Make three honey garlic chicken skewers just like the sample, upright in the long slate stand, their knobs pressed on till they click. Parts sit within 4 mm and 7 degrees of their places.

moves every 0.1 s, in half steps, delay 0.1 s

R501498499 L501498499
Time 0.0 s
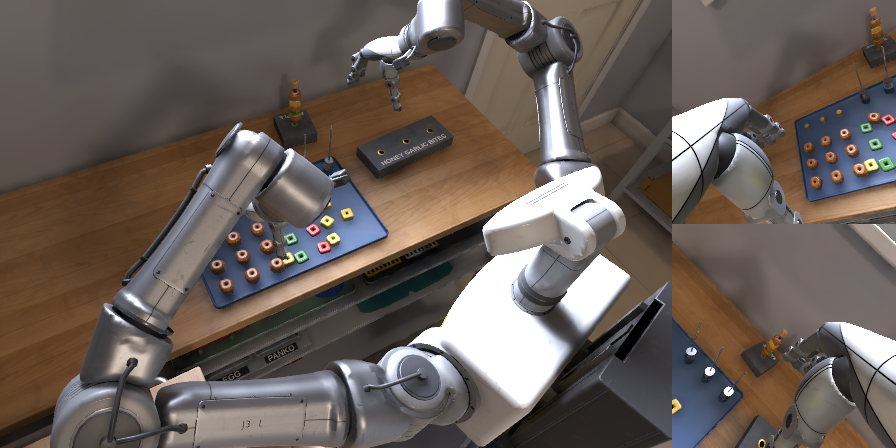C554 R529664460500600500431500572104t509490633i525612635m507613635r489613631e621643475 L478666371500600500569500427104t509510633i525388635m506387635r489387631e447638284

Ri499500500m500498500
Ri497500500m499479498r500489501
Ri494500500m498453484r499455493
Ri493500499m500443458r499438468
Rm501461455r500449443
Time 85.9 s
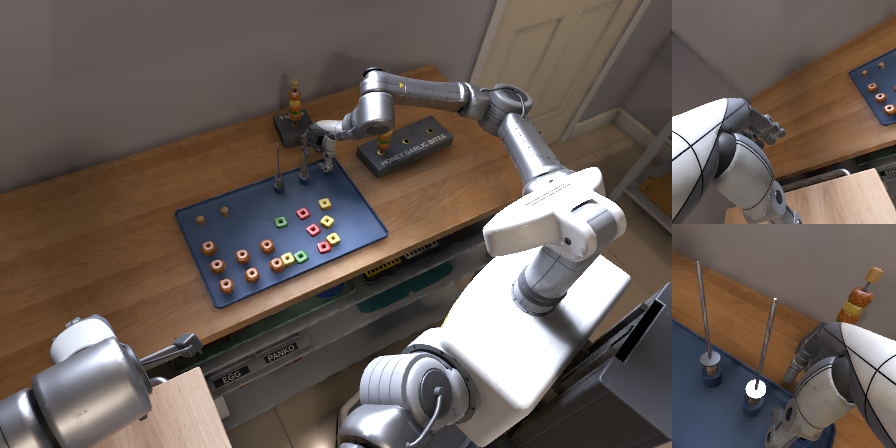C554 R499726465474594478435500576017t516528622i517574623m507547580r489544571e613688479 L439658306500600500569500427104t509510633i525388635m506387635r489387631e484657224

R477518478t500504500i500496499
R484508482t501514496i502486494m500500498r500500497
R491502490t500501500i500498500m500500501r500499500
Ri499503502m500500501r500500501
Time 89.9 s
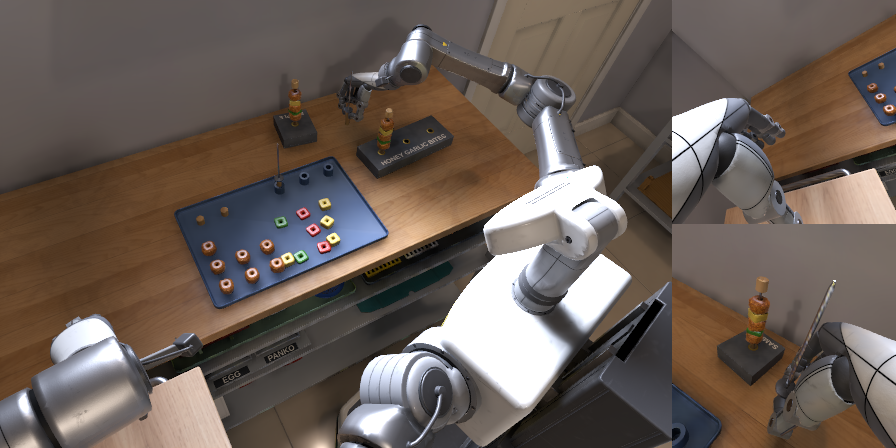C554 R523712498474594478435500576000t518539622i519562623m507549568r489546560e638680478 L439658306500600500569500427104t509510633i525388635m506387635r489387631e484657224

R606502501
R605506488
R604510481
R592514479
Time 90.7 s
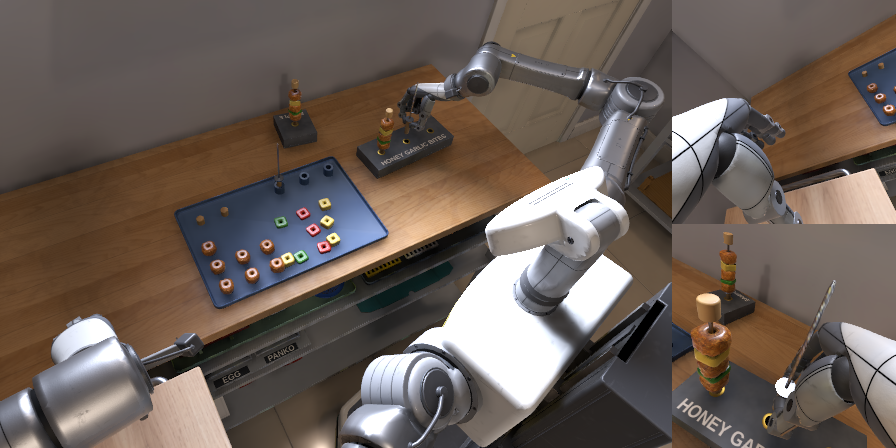C554 R561717495474594478435500576000t518539622i519562623m507549568r489546560e674667463 L439658306500600500569500428104t509510633i525388635m506387635r489387631e484657224

R504510499
hold
hold
hold
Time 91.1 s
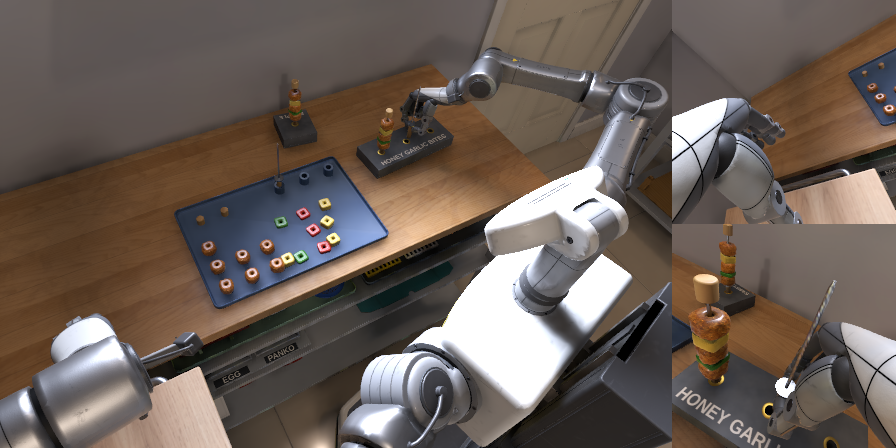C554 R563720495474594478435500576000t518539622i519562623m507549568r489546560e676667462 L439658306500600500569500427104t509510633i525388635m506387635r489387631e484657224

hold
hold
R500498497
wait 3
R500500497
R499504493501500501500
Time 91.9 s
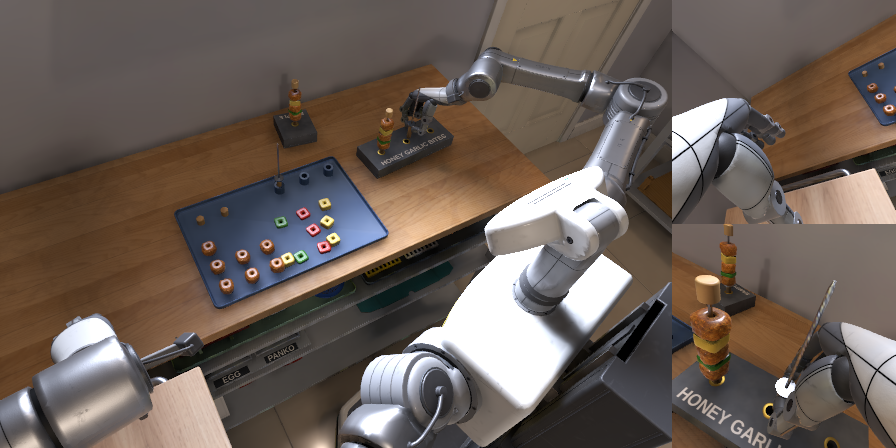C554 R563720495474594478435500576000t518539622i519562623m507549568r489546560e675667462 L439658306500600500569500427104t509510633i525388635m506387635r489387631e484657224

R496506490503500503500
R496506493
R499508496
R501508499
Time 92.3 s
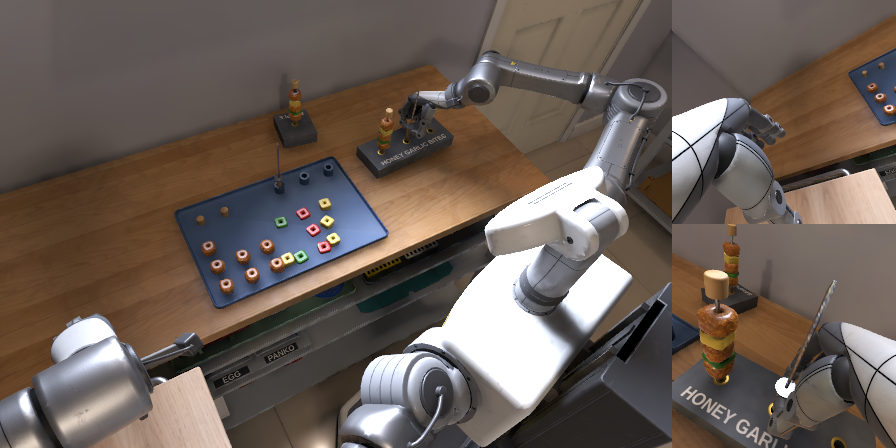C554 R562722494473594479435498576000t518539622i519562623m507549568r489546560e675668462 L439658306500600500569500428104t509510633i525388635m506387635r489387631e484657224

R503510500
R501510499
R501510499
R501510499
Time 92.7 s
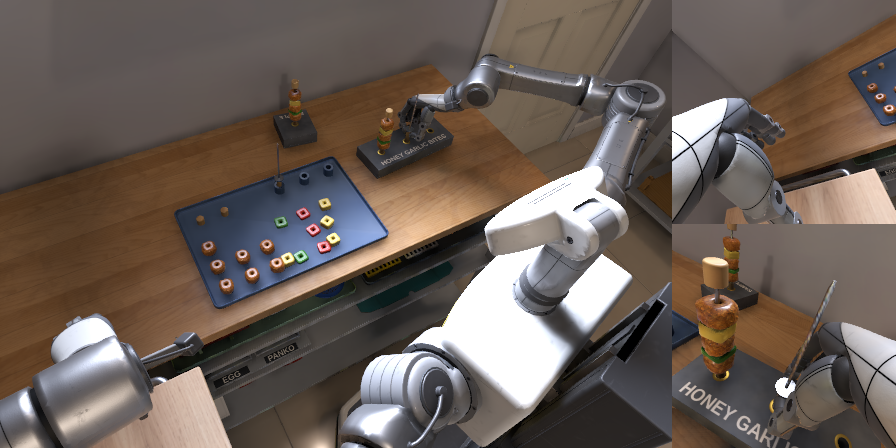C554 R562724494473594479435499576000t518539622i519562623m507549568r489546560e675669462 L439658306500600500569500427104t509510633i525388635m506387635r489387631e484657224

R501510499
R501510499
R501510499
R501510499
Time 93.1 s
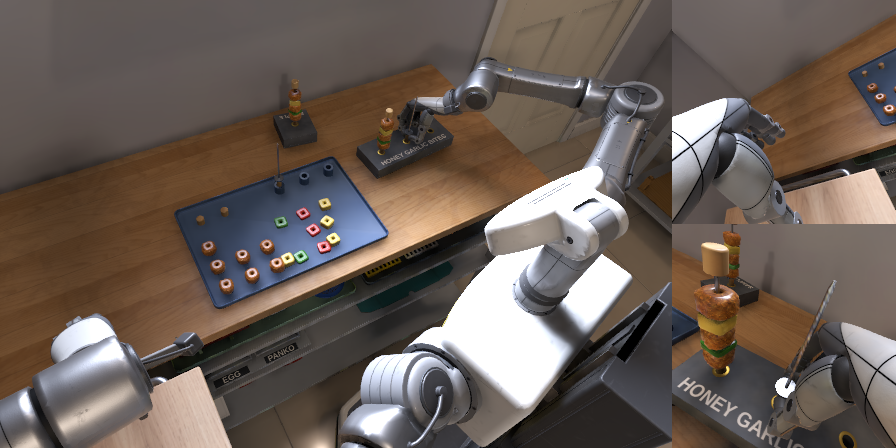C554 R562726494473594479435499576000t518539622i519562623m507549568r489546560e675670462 L439658306500600500569500427104t509510633i525388635m506387635r489387631e484657224

R501508499
R501508499
R501510499
R501508499
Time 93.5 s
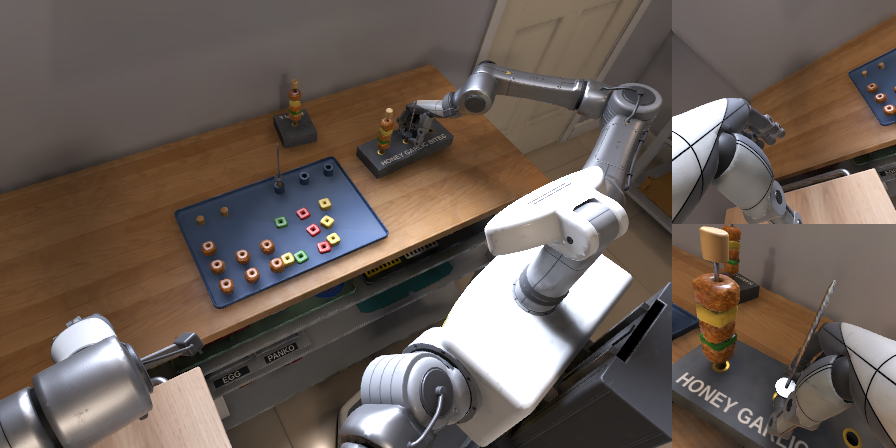C554 R562729494473594479435499576000t518539622i519562623m507549568r489546560e675671463 L439658306500600500569500427104t509510633i525388635m506387635r489387631e484657224

hold
hold
R501502499t501504499i501495498
Rt500499500i500499500
Ri500501500
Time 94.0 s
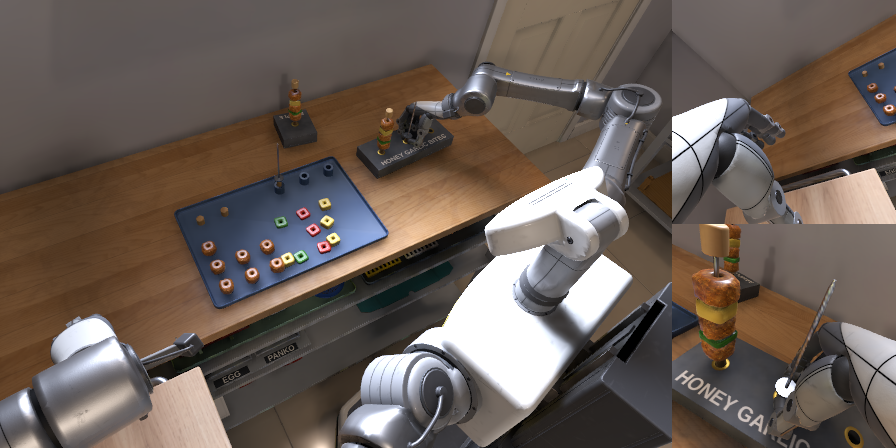C554 R562729494473594479435498576000t518539622i519562623m507549568r489546560e675671463 L439658306500600500569500427104t509510633i525388635m506387635r489387631e484657224

hold
Rt500499500i500502500
hold
Rt499495500i499506500m500500501r500500501
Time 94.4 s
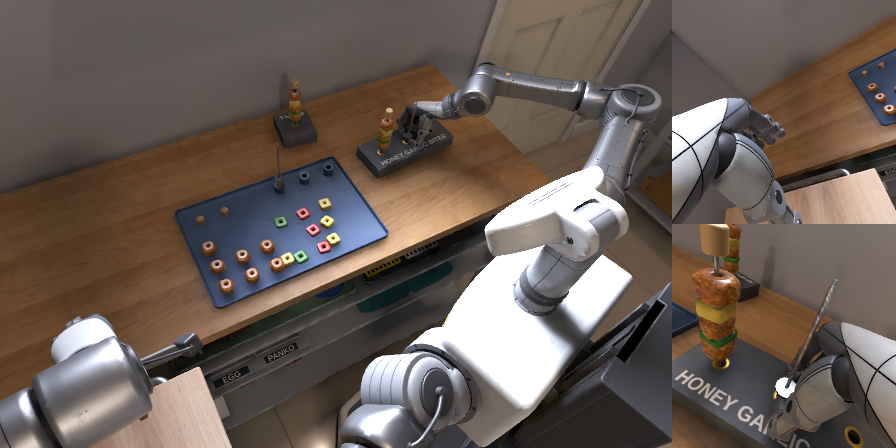C554 R562729494473594479435498576002t518537621i519563623m507549568r489546560e675672463 L439658306500600500569500427104t509510633i525388635m506387635r489387631e484657224

R503498500t498489501i498511501m500499505r500498505
R510488508t497484501i497516501m500498508r500499506
R516474512t497484501i497515500m500499508r500499506
R514446509t499493500i499505500m500500506r500499506
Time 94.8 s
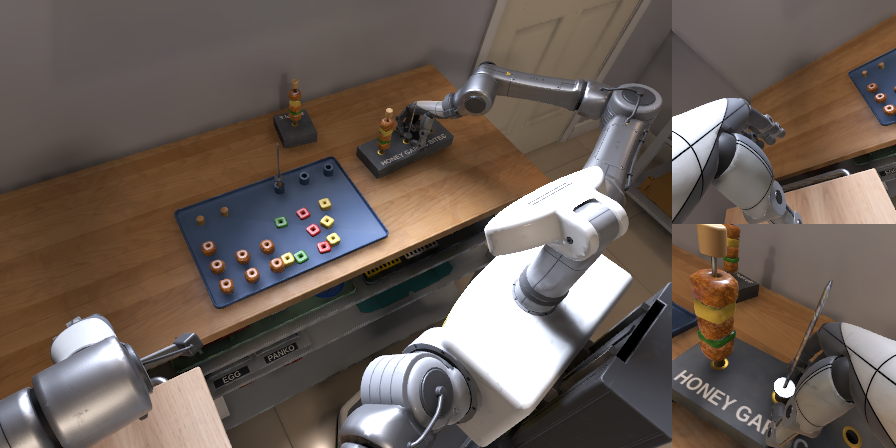C554 R563729494473594479435499576017t516527622i518574624m507547573r489545565e676671462 L439658306500600500569500427104t509510633i525388635m506387635r489387631e484657224

R507418502t500501500i500498500
R501398499t501504500m500500502r500499503
R500392497
R496390496t500502500i500499500
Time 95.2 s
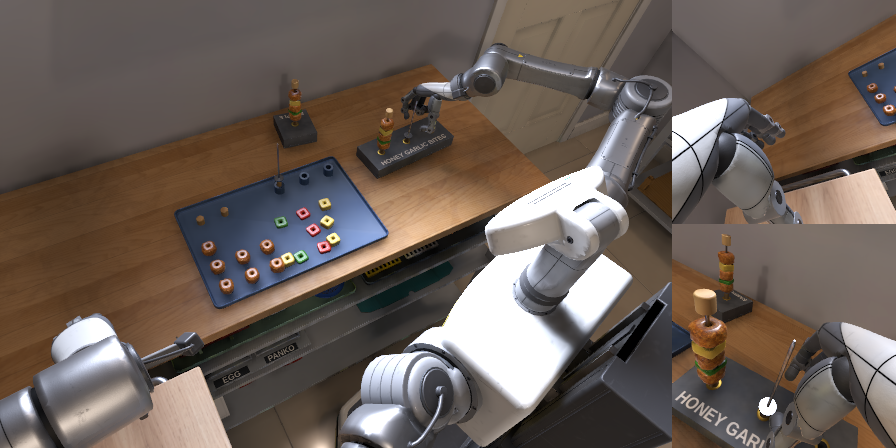C554 R564710496473594479435498576023t515523622i517578624m507547580r489543571e677662460 L439658306500600500569500428104t509510633i525388635m506387635r489387631e484657224

R491396487
R472414466500498500500
R451436442500496500500
R436456429500494500500
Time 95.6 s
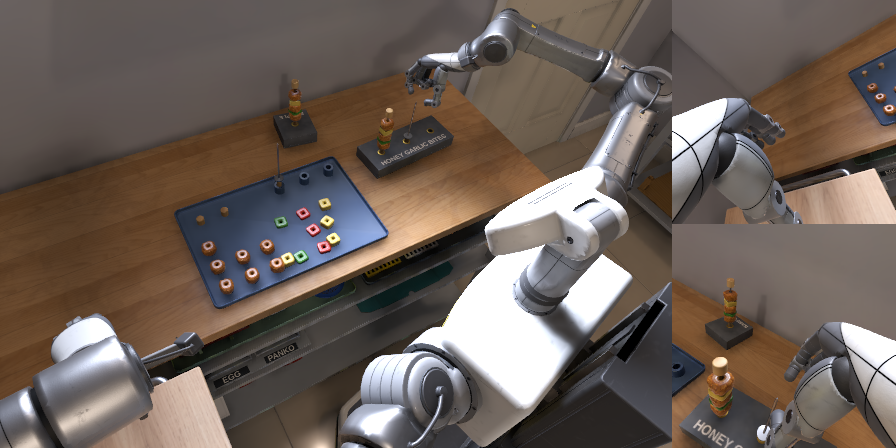C554 R561692492473594479435498576022t515524622i517577624m507547580r489543571e674659462 L439658306500600500569500428104t509510633i525388635m506387635r489387631e484657224

R430472423500494500500
R426484421500494500500
R425492422500494500500
R423498427
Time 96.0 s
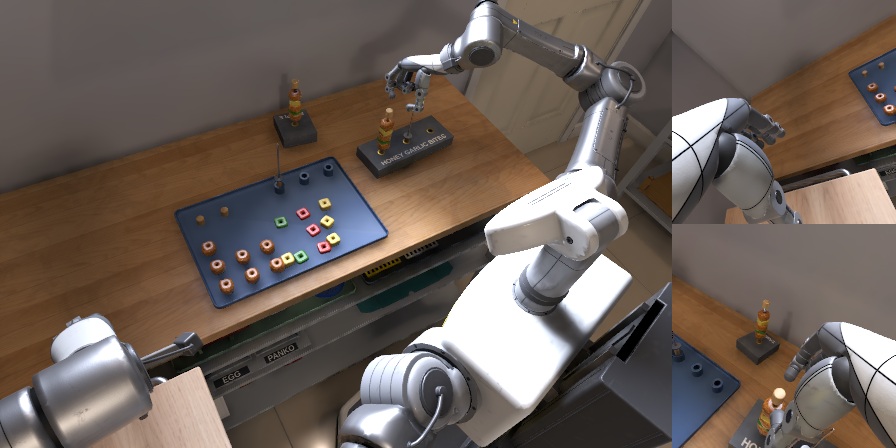C554 R546685476474594478432498573022t515524622i517577624m507547580r489543571e660663471 L439658306500600500569500428104t509510633i525388635m506387635r489387631e484657224

R419504428499496501500
R419510431499494501500
R418516433500494500500
R417522438500494500500
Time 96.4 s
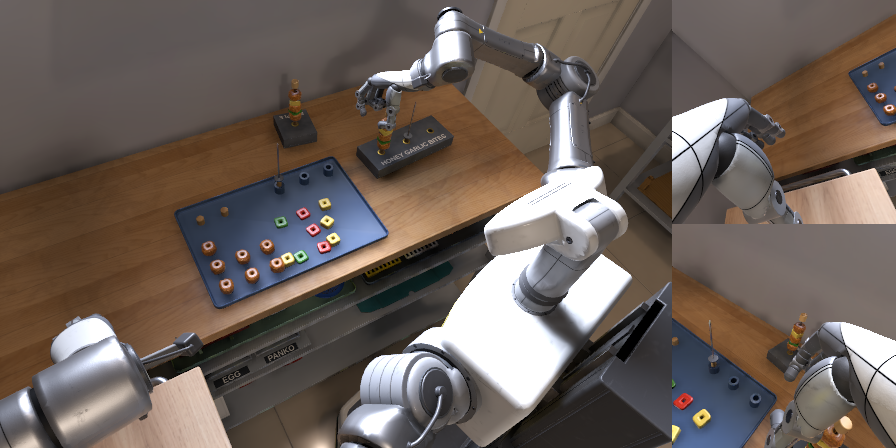C554 R529686460475594476430499571022t515524622i517577624m507547580r489543571e639667478 L439658306500600500569500428104t509510633i525388635m506387635r489387631e484657224

R417528440500494500500
R417532443
R418536445501496501500
R418538448500494503500
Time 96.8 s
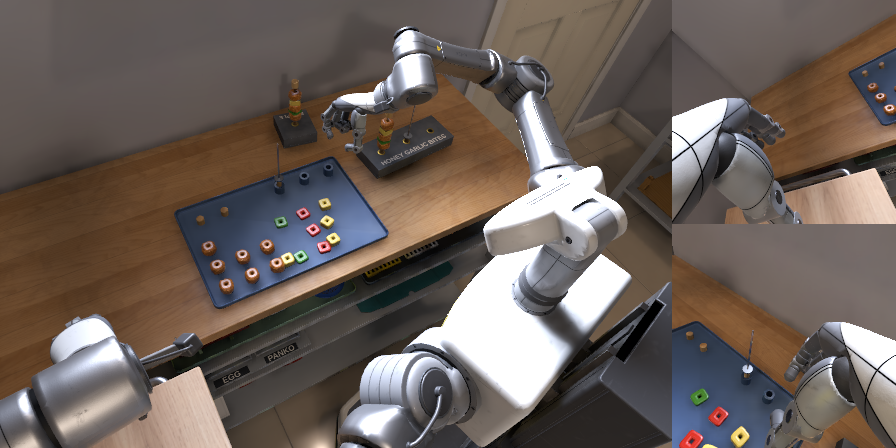C554 R510692447477594476427500568022t515524622i517577624m507547580r489543571e615670480 L438658306500600500569500428104t509510633i525388635m506387635r489387631e484657224

R418540450499494501500
R418542450
R418542450501496501500
R418540450501496501500
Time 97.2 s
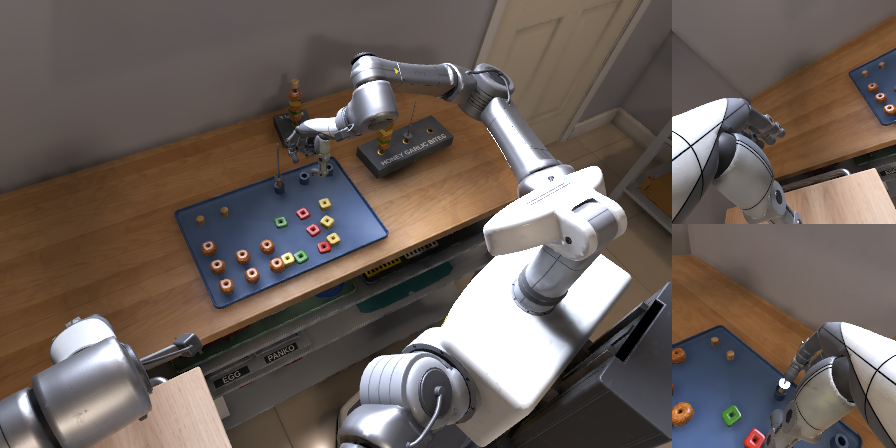C554 R492701436478594474424500565022t515524622i517577624m507547580r489543571e594675477 L438658306500600500569500428104t509510633i525388635m506387635r489387631e484657224

R418540450500496503500
R416542452500496503500
R417542453499496501500
R417540453499496501500
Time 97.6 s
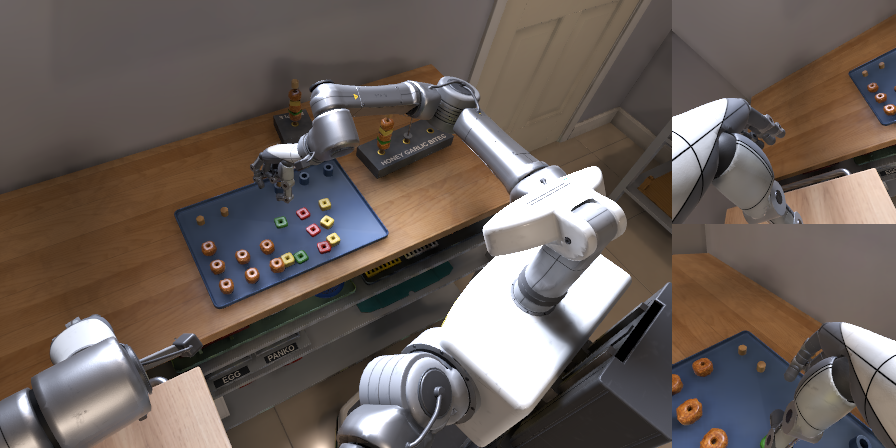C554 R473710424479594474422500563022t515524622i517577624m507547580r489543571e575679470 L438658306500600500569500428104t509510633i525388635m506387635r489387631e484657224

R417542453501496501500
R420540453501496501500
R426536457500496503500
R441528467e451524455
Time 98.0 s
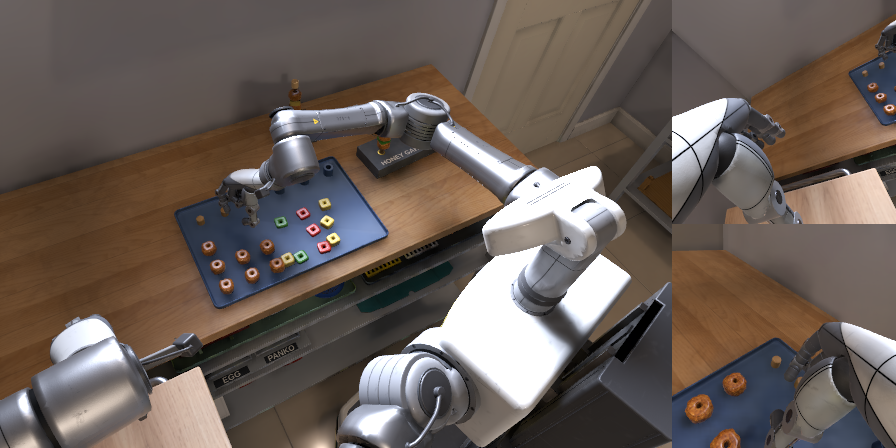C554 R455720413481594473420501560022t515524622i517577624m507547580r489543571e559683459 L438658306500600500569500428104t509510633i525388635m506387635r489387631e484657224

R457522477500498503500
R474514486
R486506494
hold
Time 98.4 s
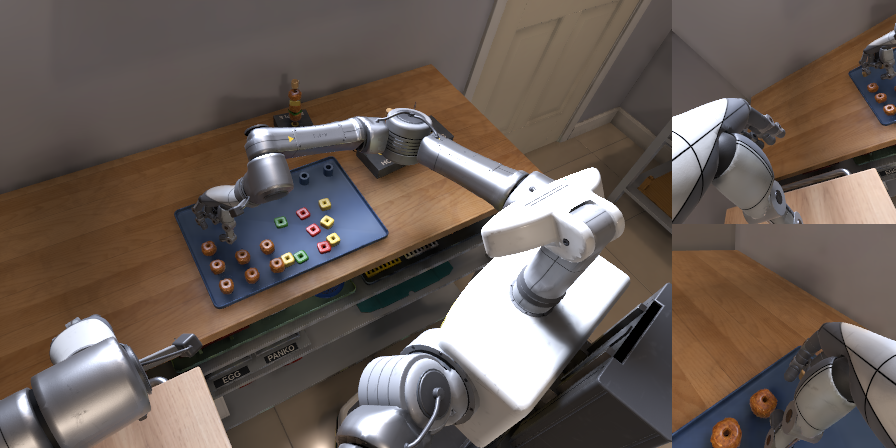C554 R444725407481594472419501558022t515524622i517577624m507547580r489543571e550686451 L438658306500600500569500428104t509510633i525388635m506387635r489387631e484657224

hold
R503498500
hold
R501500499
R499516496500498500500
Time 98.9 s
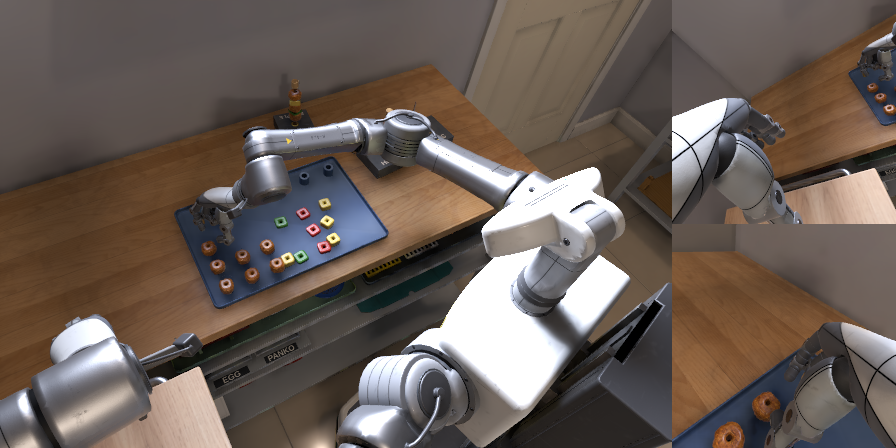C554 R443725407480594473419500558022t515524622i517577624m507547580r489543571e550686450 L438658306500600500569500427104t509510633i525388635m506387635r489387631e484657224

R495532491500496500500
R492538488
R495536488499498501500
R498526491
